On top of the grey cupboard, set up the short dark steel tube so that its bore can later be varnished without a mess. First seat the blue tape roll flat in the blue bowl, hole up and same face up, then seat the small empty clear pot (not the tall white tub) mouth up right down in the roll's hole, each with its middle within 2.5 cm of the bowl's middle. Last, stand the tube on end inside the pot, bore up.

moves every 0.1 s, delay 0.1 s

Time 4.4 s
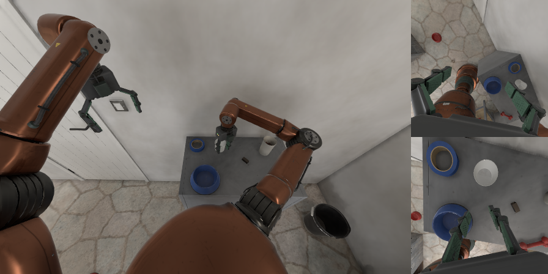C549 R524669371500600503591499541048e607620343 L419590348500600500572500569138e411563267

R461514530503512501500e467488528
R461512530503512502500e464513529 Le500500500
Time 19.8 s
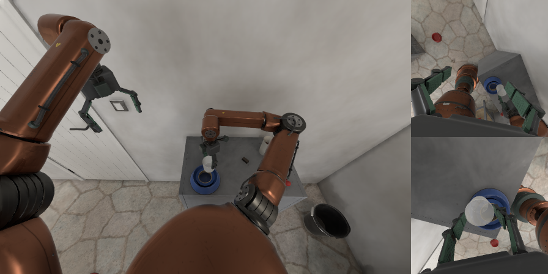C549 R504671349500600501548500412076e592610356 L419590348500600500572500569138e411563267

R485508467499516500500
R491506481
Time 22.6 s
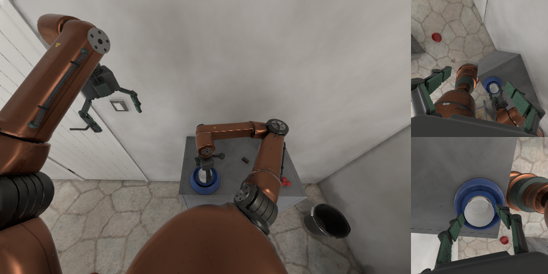C549 R499683339500600500532500405088e583624362 L419590348500600500572500569138e411563267

hold
R501494500
R502489500500501499500
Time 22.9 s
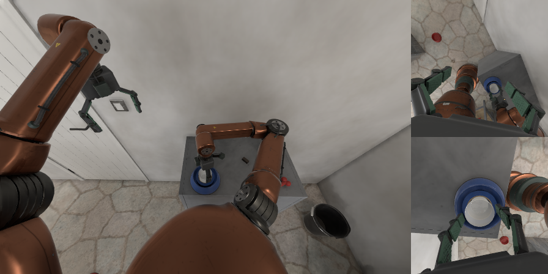C549 R499683339500600500532500405088e583623362 L419590348500600500572500569138e411563267

R508483504499504498500
R516483508499508497500
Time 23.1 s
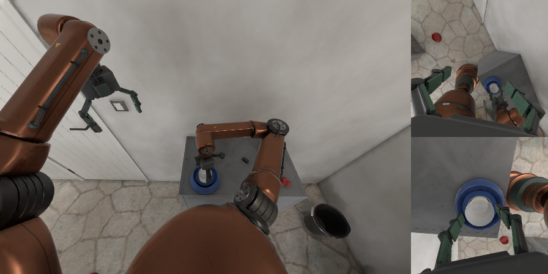C549 R500681339500600500532500405088e583622362 L419590348500600500572500569138e411563267

R527489515498514494500
R536498519498518492500
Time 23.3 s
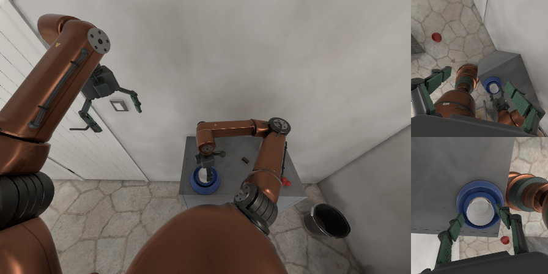C549 R501679340501600500529499404088e584620361 L419590348500600500572500569138e411563267

R543505523498522491500
R546509525498523490500
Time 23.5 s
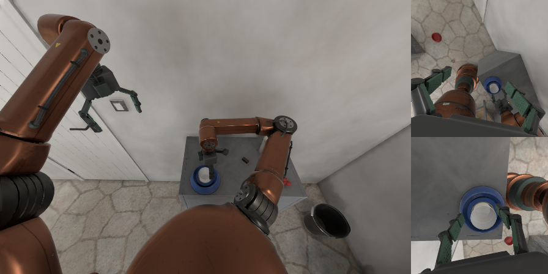C549 R506678343505600498520497402088e589615359 L419590348500600500572500569138e411563267

R548510526498524490500
R548511525497524490500
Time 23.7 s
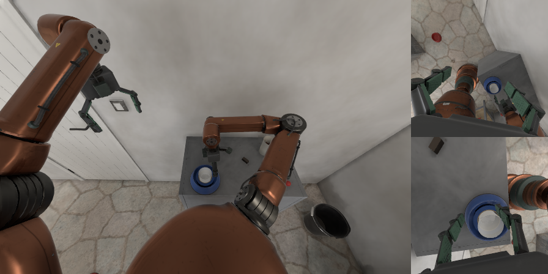C549 R514679346510599496507495400088e594608354 L419590348500600500572500569138e411563267

R548511525498524490500
R548511525498524490500
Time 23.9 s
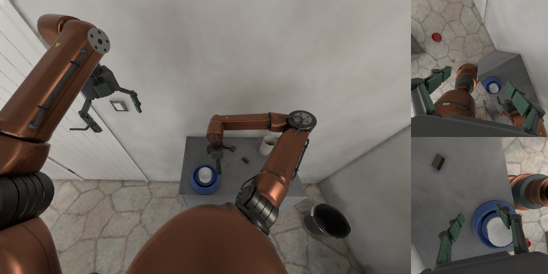C549 R521681351514599492493493400088e597600350 L419590348500600500572500569138e411563267

R547511526498524489500
R547511526498524489500
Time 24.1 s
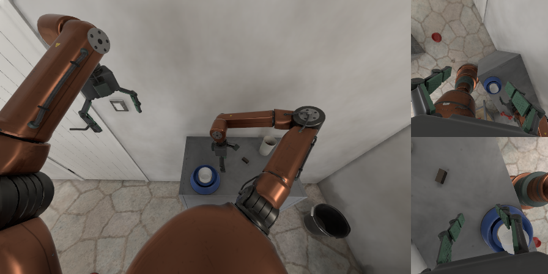C549 R531683356519597488476492403088e598589345 L419590348500600500572500569138e411563267

R548511526497524490500
R548511525498524490500
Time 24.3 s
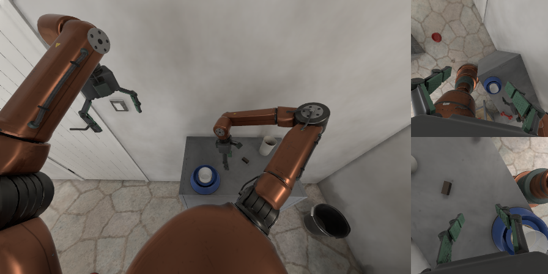C549 R537685359522596484466493406088e598588345 L419590348500600500572500569138e411563267

R548511525498524490500
R547511525498523489500
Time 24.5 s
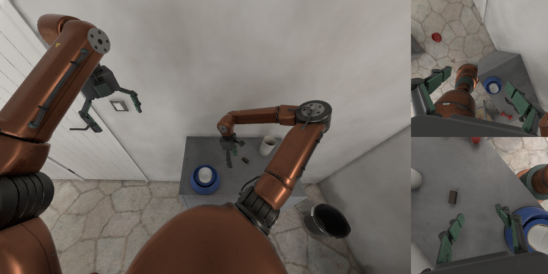C549 R544687363525595479454493412088e598585343 L419590348500600500572500569138e411563267

R545511524498522490500
R542510522498520491500
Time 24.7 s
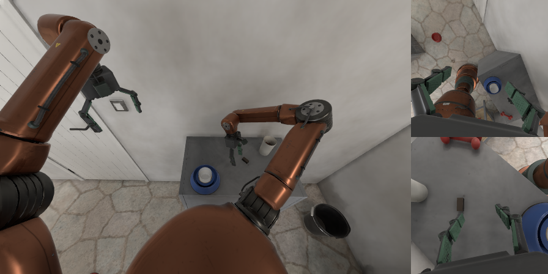C549 R552688367527593474442495419088e598584343 L419590348500600500572500569138e411563267

R533508517499516493500
R524505512499512494500
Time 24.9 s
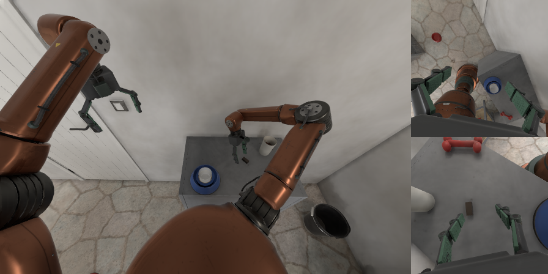C549 R559690371528591470432497427088e598586343 L419590348500600500572500569138e411563267

R513503506
R506501503
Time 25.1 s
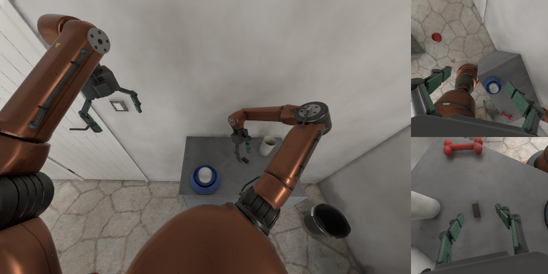C549 R564691373529590466426498432088e598587344 L419590348500600500572500569138e411563267

hold
hold
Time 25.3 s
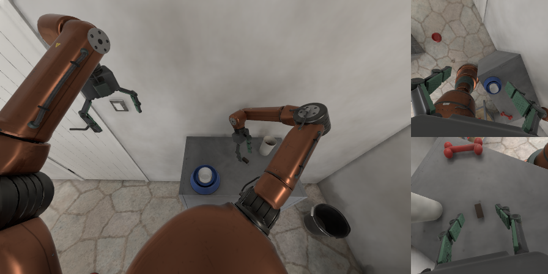C549 R565692374529589465425499434088e599588344 L419590348500600500572500569138e411563267

hold
R500504499500500500460
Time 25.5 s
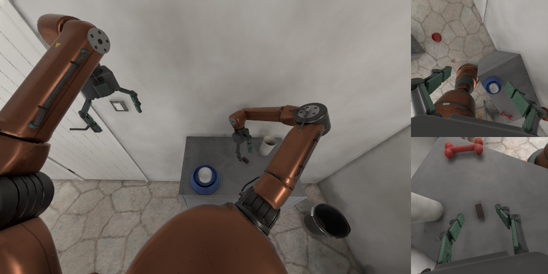C549 R565692374530589466425500434088e599588344 L419590348500600500572500569138e411563267

R500509500500499500460
R500517500500499500460
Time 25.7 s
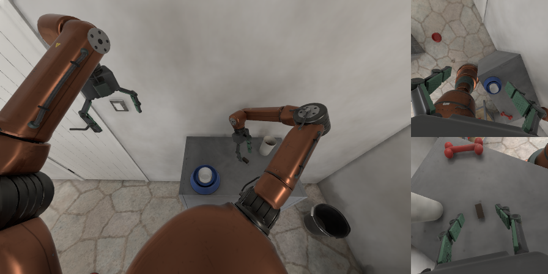C549 R565692374530589466425500434087e599589344 L419590348500600500572500569138e411563267

R500522500500499500461
R500521500
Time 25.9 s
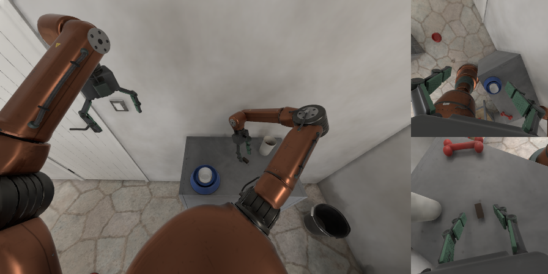C549 R565695374530589466425500434073e599591345 L419590348500600500572500569138e411563267

R499517499
hold
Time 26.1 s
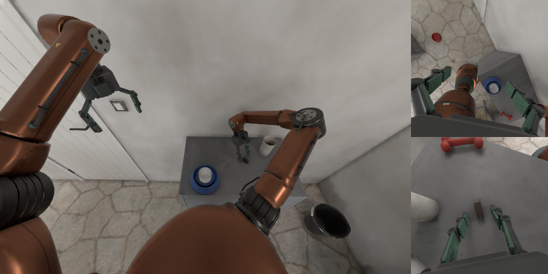C549 R565699374530589466425499433051e600596346 L419590348500600500572500569138e411563267

R499504499
hold
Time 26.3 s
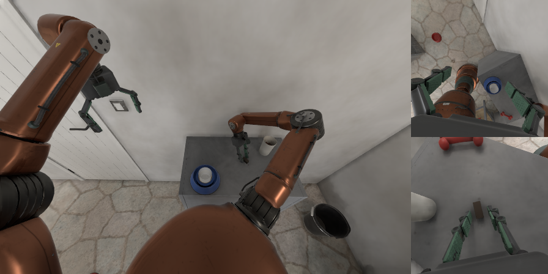C549 R565700374530589466425499433046e600597346 L419590348500600500572500569138e411563267

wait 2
R500500499500500500460
R500499499500500500460
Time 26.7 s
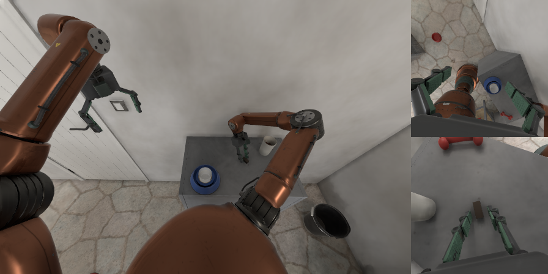C549 R565701374530589466425500433046e600597346 L419590348500600500572500569138e411563267

R500499499500500500460
R500499500501500500460
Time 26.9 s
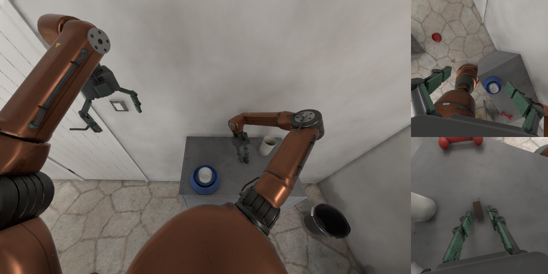C549 R565701374530589466425500433040e600597346 L419590348500600500572500569138e411563267

hold
hold
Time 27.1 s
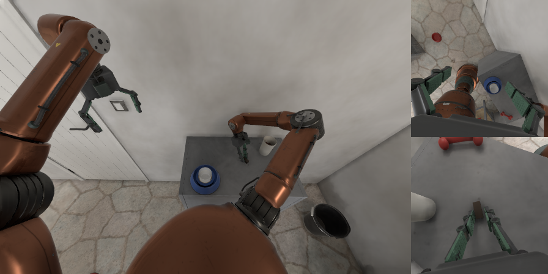C549 R565700374530589466425500433020e600597346 L419590348500600500572500569138e411563267

hold
hold
